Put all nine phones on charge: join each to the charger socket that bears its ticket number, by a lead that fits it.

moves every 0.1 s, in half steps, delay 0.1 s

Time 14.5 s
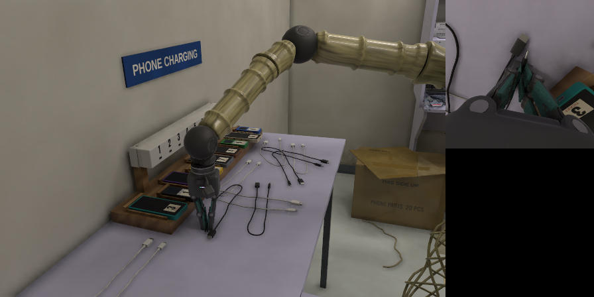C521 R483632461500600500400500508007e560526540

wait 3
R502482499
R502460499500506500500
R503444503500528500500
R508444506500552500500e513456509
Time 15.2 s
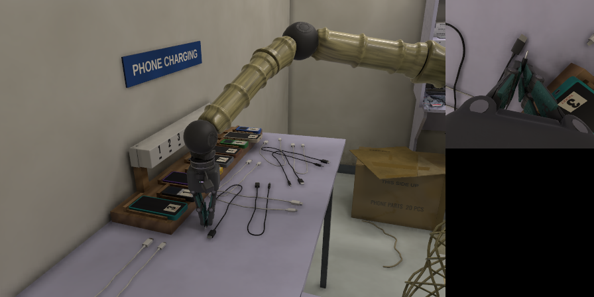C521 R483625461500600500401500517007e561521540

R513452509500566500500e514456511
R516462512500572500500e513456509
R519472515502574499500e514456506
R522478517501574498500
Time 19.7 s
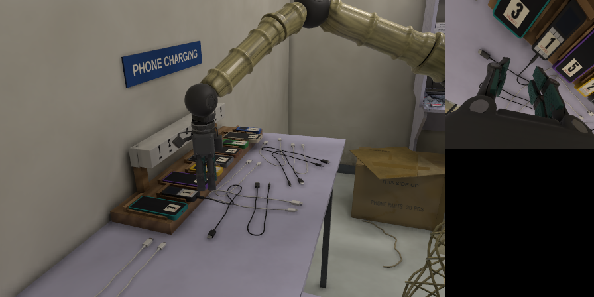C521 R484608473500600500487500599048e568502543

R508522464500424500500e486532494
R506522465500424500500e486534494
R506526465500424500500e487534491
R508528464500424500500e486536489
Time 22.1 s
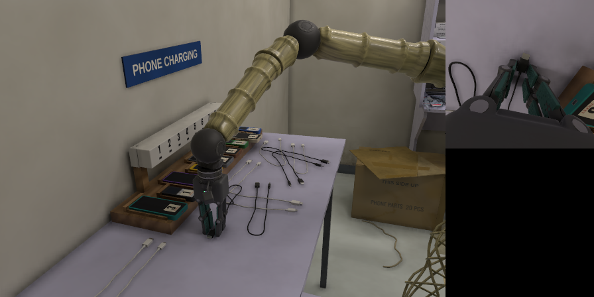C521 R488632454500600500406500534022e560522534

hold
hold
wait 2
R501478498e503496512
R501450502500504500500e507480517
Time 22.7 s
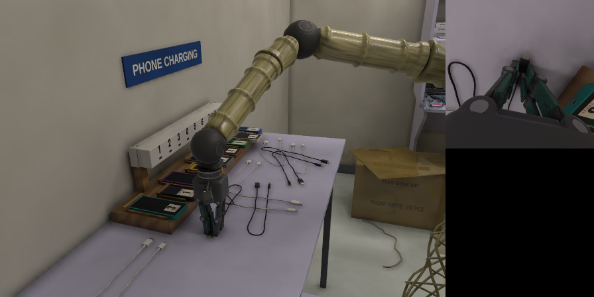C521 R488632454500600500406500534015e560522535

R494418516500526500500e516450518
R491402532500550500500e521434521
R485408548500566500500e523436529
R481426564499576498500e522446531
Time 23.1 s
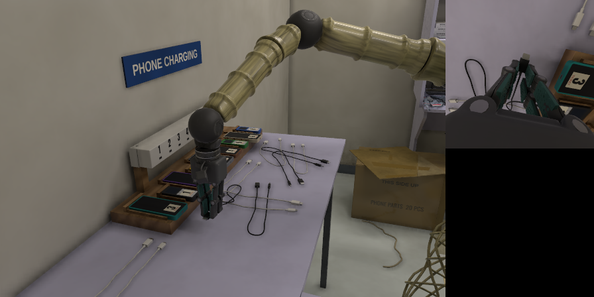C521 R486614458499600500418499557015e564509540

R477442571499580498500e522456531
R476452574500580500500e521460529
R476456574502578499500e520466525
R470458576502578499500e517470522
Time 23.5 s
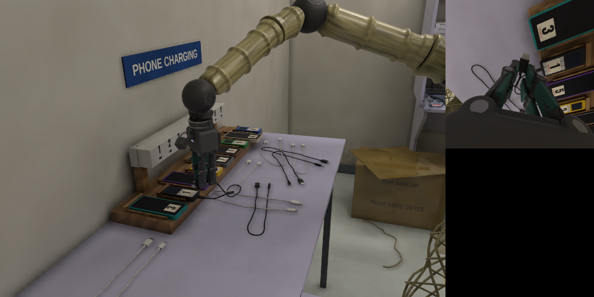C521 R482602474499600500464500593015e569500547

R460466577500580500500e510480514
R446474577500578500500e504494505
R431486569500566500500e491516492
R423498556502552499500e479538479
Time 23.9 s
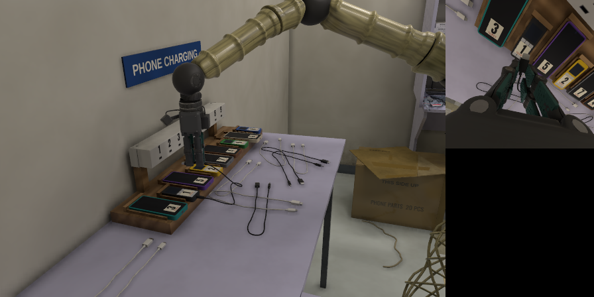C521 R472595491500600499522501598015e570500548

R436508538502530499500e479540477
R456510519
R479504506
hold
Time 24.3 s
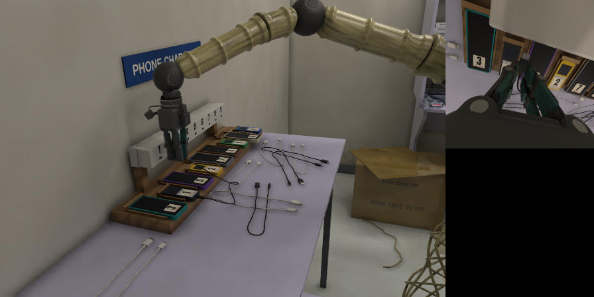C521 R460597499501600500540500592015e566507544

hold
hold
hold
R500498500
hold
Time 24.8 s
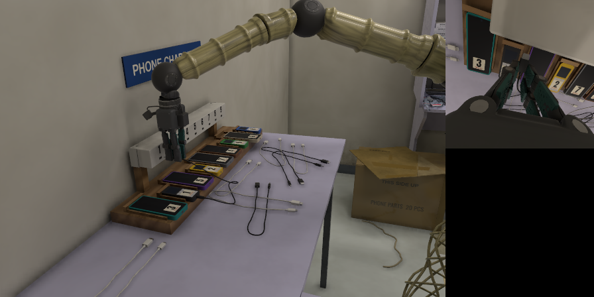C521 R459597498500600500539500592015e566506544

hold
R499498498
hold
hold
hold
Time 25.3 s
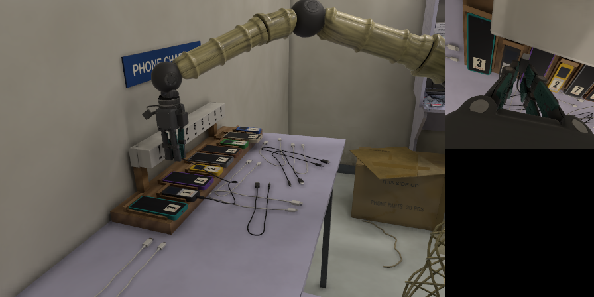C521 R459596498500600500539500592015e566507544

R492504502
R485510506
R485510505
R488504503501500502500
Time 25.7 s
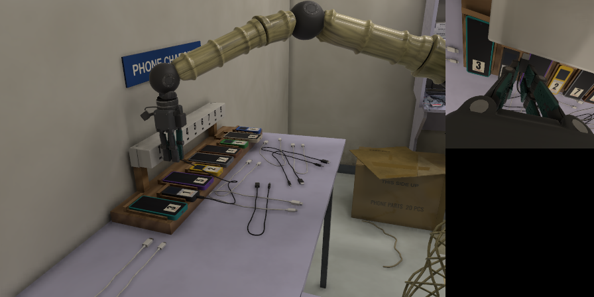C521 R457598499500600500539500592015e565509543

R490498503
R491496505
R487498504
R485498506
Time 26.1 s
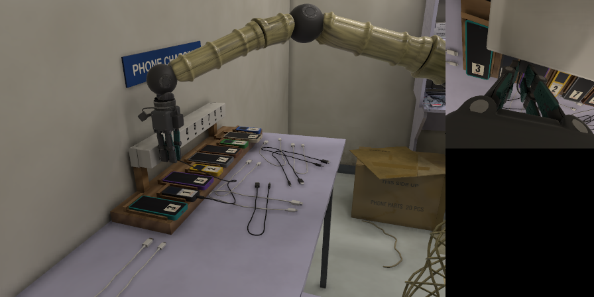C521 R455598500501600500539500592015e564511542

R481498508
R479498508
R481500508
hold
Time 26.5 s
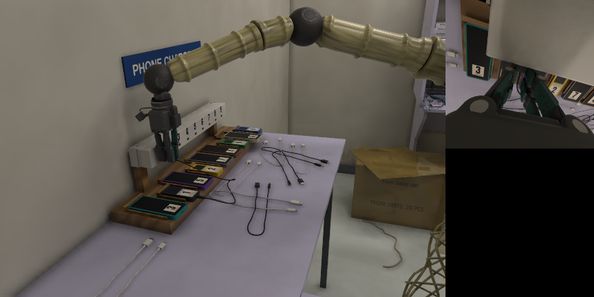C521 R454598500502600500539500592015e563513540

hold
R494498502
R498498501501500504512
R500498500
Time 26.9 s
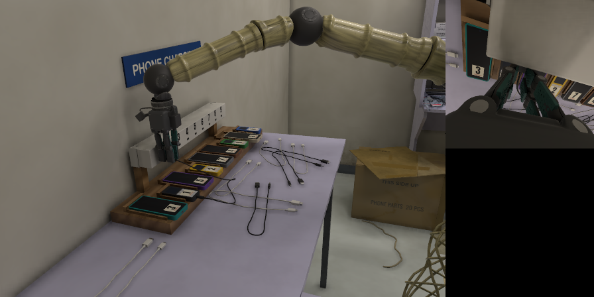C521 R454598500501600500539500592016e563512541

hold
hold
R502496499
R508476498
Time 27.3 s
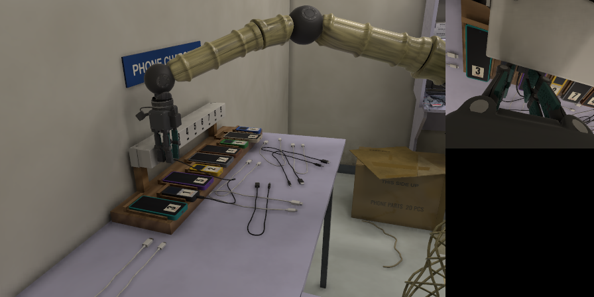C521 R454597501500600500539500592027e564511541

R521456492500502500521
R554452478500514500500e529438527
R588468467500528500500e541420538
R610496476500544500500e547414540
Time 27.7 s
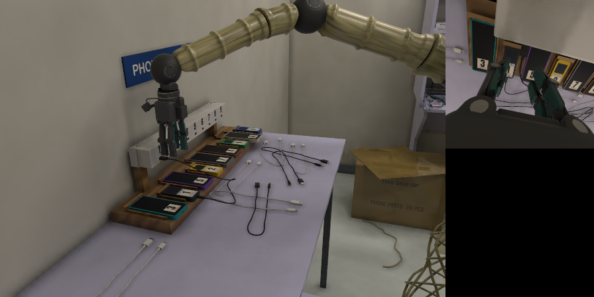C521 R464590496499600500549500587048e569499546

R617522492499558498500e549420538
R613544514499568498500e545430532
R607558531499574498500e543440525
R603564538499576498500e538448516
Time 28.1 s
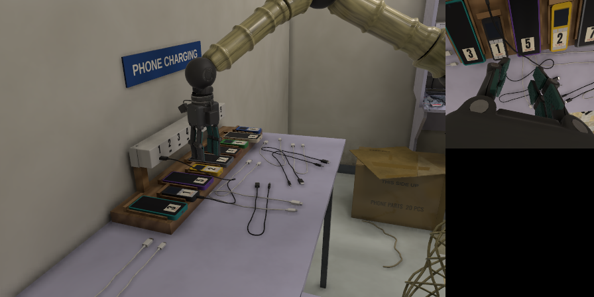C521 R488598498499600501584501555048e580483553

R601564539499576498500e535452504
R601564539499572498500e530456495
R599566537499564498500
R586566535499552498500
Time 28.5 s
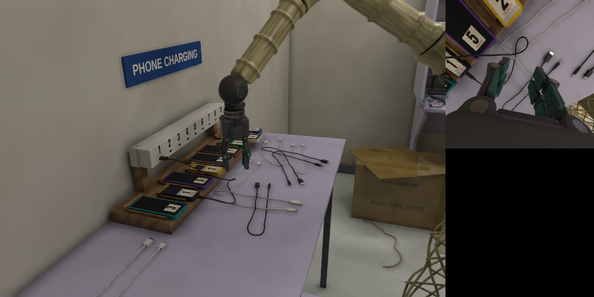C521 R510612507499600500600501504048e586473552

R569562528499538498500
R547550519499522498500e497500488
R526532511e494506495
R511516503e496506499
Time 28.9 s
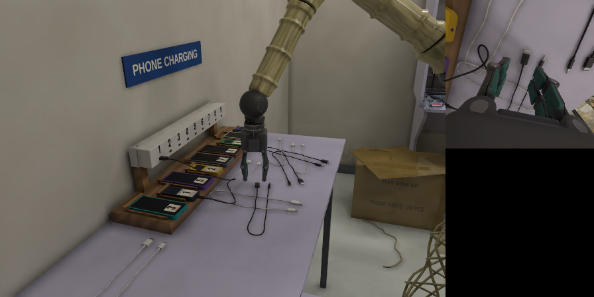C521 R521623511500600499599500485048e587472549

R504504499502500499500e498502499
hold
hold
R500500500
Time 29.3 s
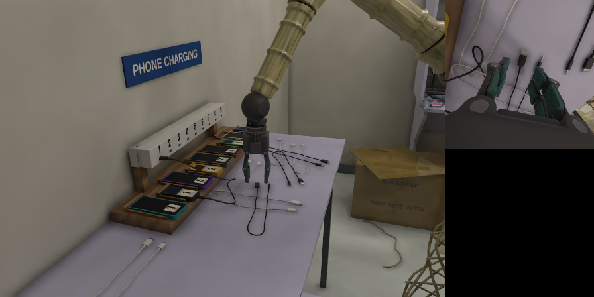C521 R522624511500600500599500485048e586472549

hold
R500500500
R500502500
hold
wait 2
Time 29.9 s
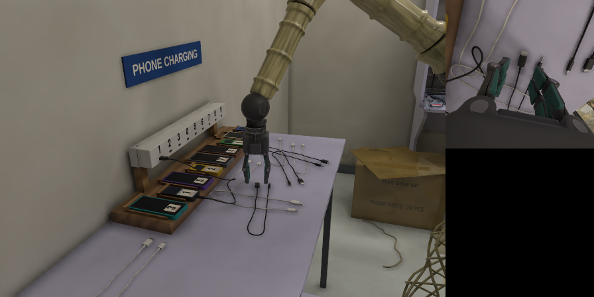C521 R522624511500600500599500485048e586472549

R499510498500498500476
R500522500500494500500
R500532500500494500500
R500530500500496500500
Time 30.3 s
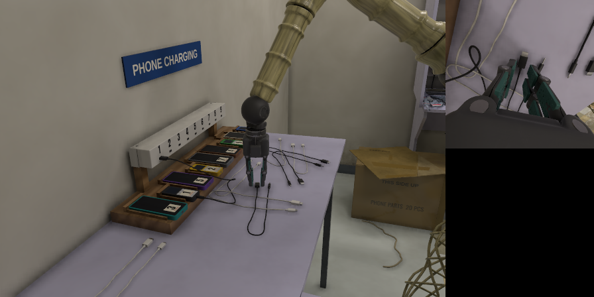C521 R522628511500600500599500488024e584475548

R502524499
R500516500
R500508500
hold
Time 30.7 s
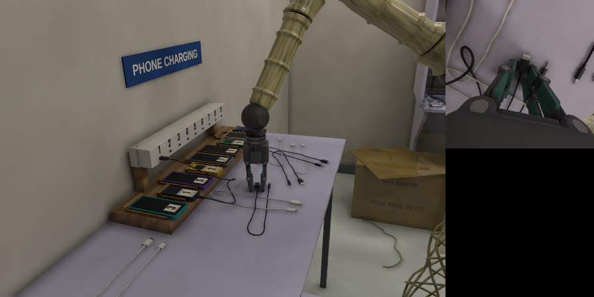C521 R522632511500600500599500489024e582477547

hold
R502500499500500500476
hold
hold
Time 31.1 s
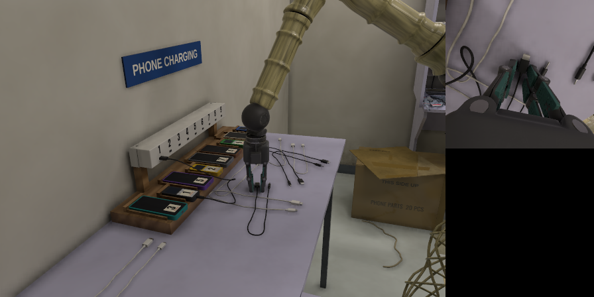C521 R522632511500600500599500489015e582477546

hold
hold
hold
hold
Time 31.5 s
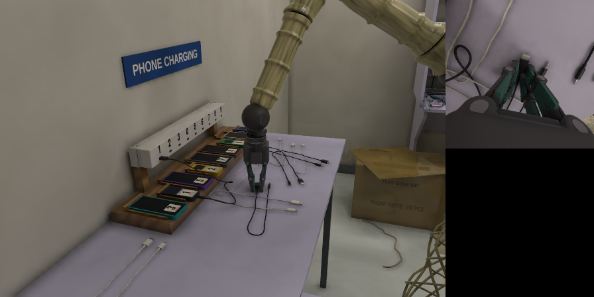C521 R522632511500600500599500489015e582477547

hold
hold
hold
hold
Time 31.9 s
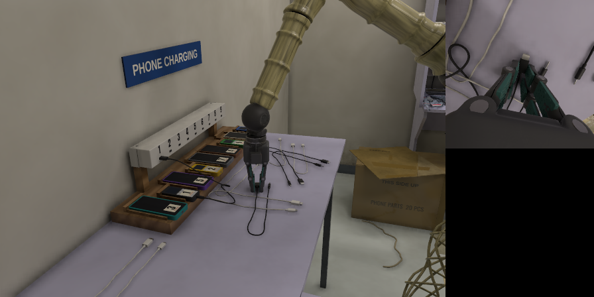C521 R522632511500600500599500489015e582477547

hold
R500480500
R498456499500498500500e521478521
R489428497500484500500e530474537
